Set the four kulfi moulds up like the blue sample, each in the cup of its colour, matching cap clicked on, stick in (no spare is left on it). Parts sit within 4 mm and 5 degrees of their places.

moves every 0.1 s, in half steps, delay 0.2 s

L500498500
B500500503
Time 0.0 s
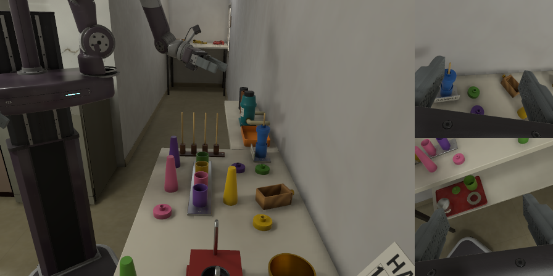C523 R379567407577562490482505402094e334463422 L516547509586532461462489408094e437467519

B500499510
B501497520
R497498499 B501496531
B501496541
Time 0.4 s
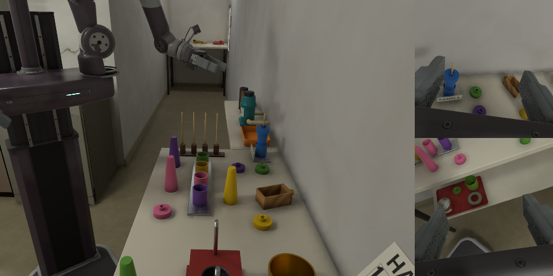C523 R382568408578562492485505401094e336463420 L515547514587532463465489407094e436467521

B502495550
L498500501 B502493557
B502492564
B502492570
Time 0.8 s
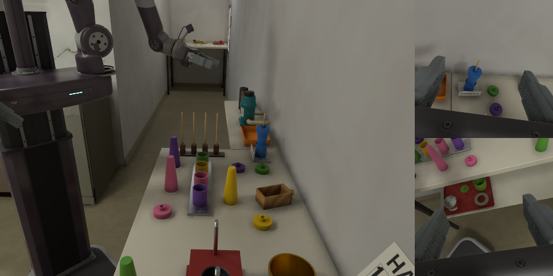C523 R392567409578563503500505400094e345463415 L509547533592532476479489403094e430467529

B503492575
B503491578
B503491580
B503491580
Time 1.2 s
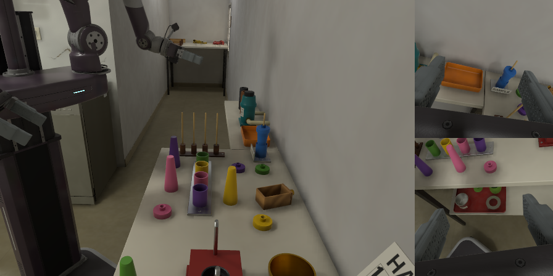C523 R409567415575563523525505403094e360463409 L491547564595532500504489401094e418467539

B503491579
B502491576
B502492573
B502493568
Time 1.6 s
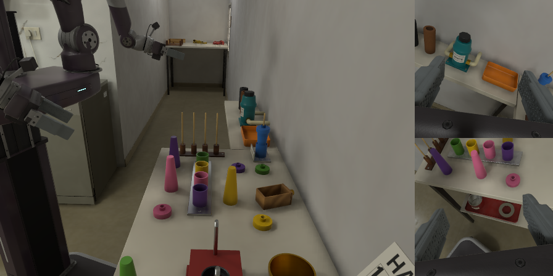C523 R422567423568563538544505411094e377463407 L471547586593532520524489404094e403467547

B502493562
B502494554
B502495546
B501496537
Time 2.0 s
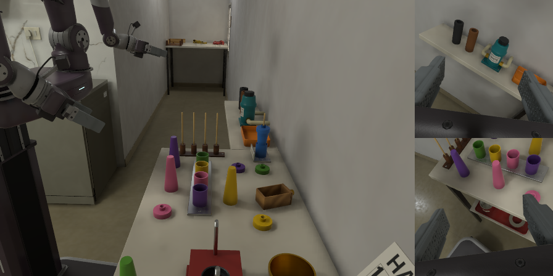C523 R433567433559562551562505422094e391463409 L448547603587532538544489411094e390467551

B501496527
B501498517
hold
hold
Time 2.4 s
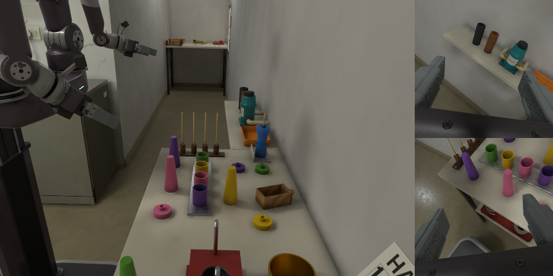C523 R437567437555562555567505426094e397463410 L439547608584532545550489414094e384467551

hold
hold
hold
hold
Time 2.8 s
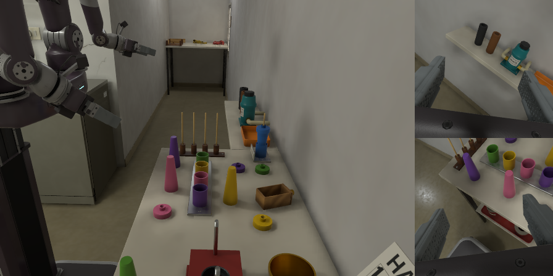C523 R437567438555562555567505426094e398463410 L439547608584532544550489414094e383467551

R499506498e500508500 L499506498e500508500
R500520500e500520500 L500520500e500520500
R500534500e500534500 L500534500e500534500
R500544500e504544498 L500544500e501544502
R499554498e506554495 L499552498e501550506
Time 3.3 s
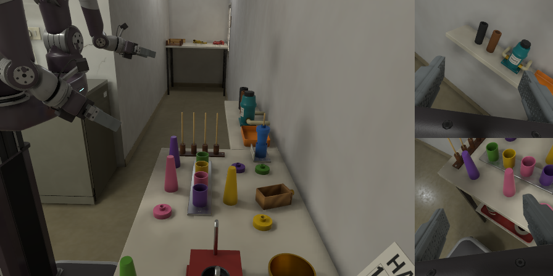C523 R436573438555562555567505426094e398467410 L439552608584532544550489414094e384471552

R499552498e505552496 L499550498e502550505
R500544500e500544500 L499542498e500544500
R500542500e501542502 L500542500e500544500
R499540498e498542501 L500542500e499544498
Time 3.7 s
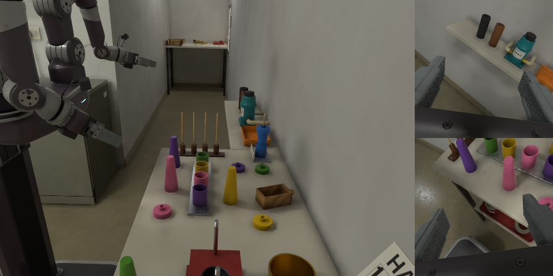C523 R437584438555562555567505426094e399478409 L439563608584532544550489414094e384482553

R499540498e498542501 L499540498e499542498
R500542500e498542501 L499540498e500540500
R500544500e500544500 L499542498e501542502
R500542500e500542500 L500542500e500544500
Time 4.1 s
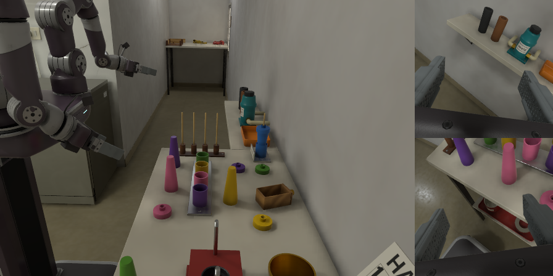C523 R437592437555562555567505426094e399487409 L439571608584532544550489414094e384491553

R499534498e495536504 L500534500e499540494
R499522498e489524509 L500522500e498528490
L499508498
hold
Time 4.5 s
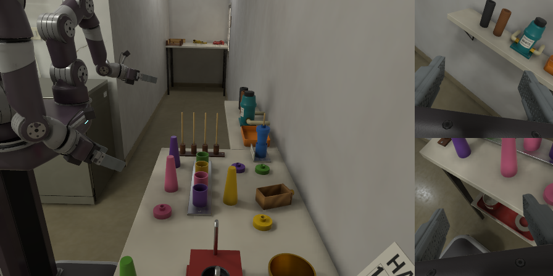C523 R437600437555562555567505426094e398495410 L439579608584532544550489414094e383499552

hold
hold
hold
R523498497500504500500
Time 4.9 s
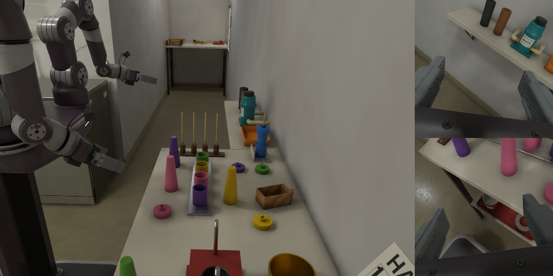C523 R437600437555562555567505426094e397495410 L439579608584532544550489414094e383500551

R549494496500508500493
R581490495499512498500
R608486491497516499494
R624484489497518499500
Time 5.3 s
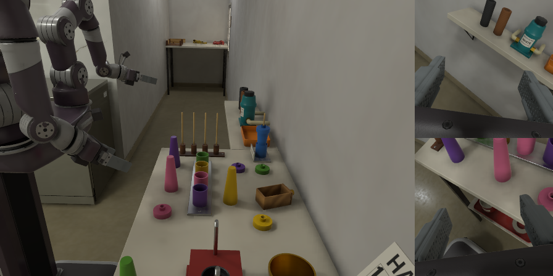C523 R449599437559563551562505422081e401495413 L439579608584532544550489414094e383500551

R632482487499520498495
R634482486498520496500
R634480486497520497494
R631482485497520497500
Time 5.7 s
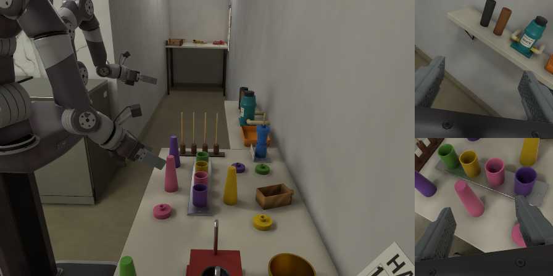C523 R478596434565564541552503414070e410496418 L439579608584532544550489414094e383500551

R630484486498522496496
R620490488498520496500
R606498492497518497500
R575510497497516499500
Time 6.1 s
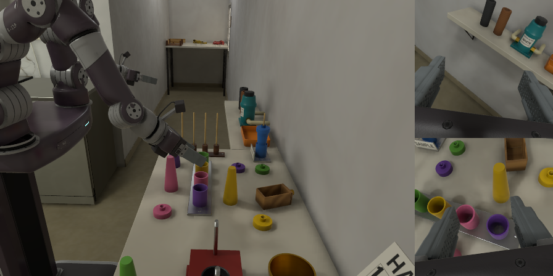C523 R502594433570564532541502409066e421501421 L439579608584532544550489414094e383500551

R543518503499510498500
R518512501
R504502498499502498500
hold
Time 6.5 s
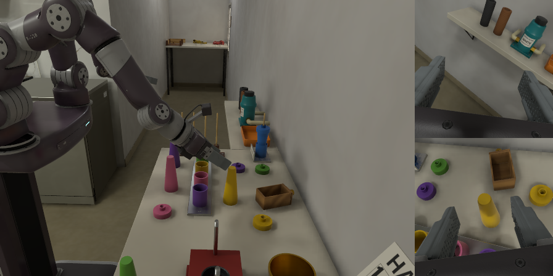C523 R513597433572564526534500406066e428507423 L439579608584532544550489414094e383500551

hold
hold
hold
hold
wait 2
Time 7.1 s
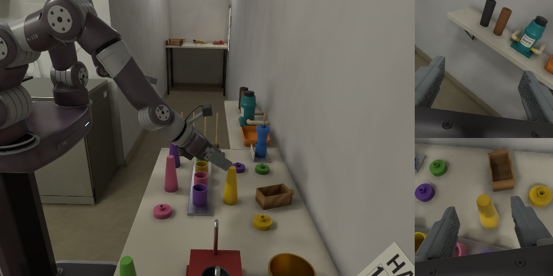C523 R513597433573564526533500406066e427507423 L439579608584532544550489414094e383500552

R510516502500500500496
R521534508500500500490
R529548511
R534550511502500499486
R529546511
R521536508
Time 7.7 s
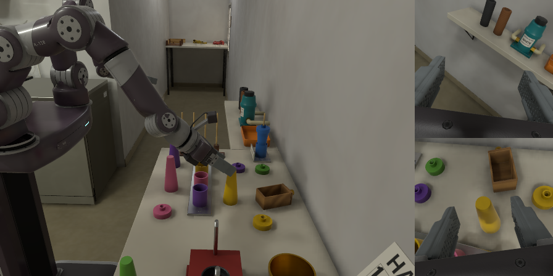C523 R518605435572564526533500406066e434515423 L439579608584532544550489414094e383500552

R511520504
hold
hold
R499498498499500498473
